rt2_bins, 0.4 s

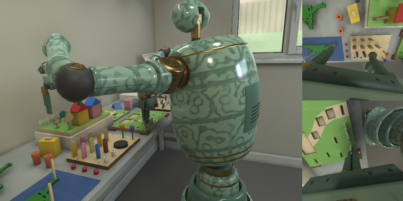R 349 56 40, 0 0 -100, -97 -26 0, 3. L 404 440 207, 0 0 -100, 0 -100 0, 110. Base. Camera -338 862 420, 61 -75 -25, -79 -62 -5

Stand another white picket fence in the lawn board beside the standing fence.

0 128 128 125 128 128 128 255 128 128 128 128 128 128 0 128 128 128
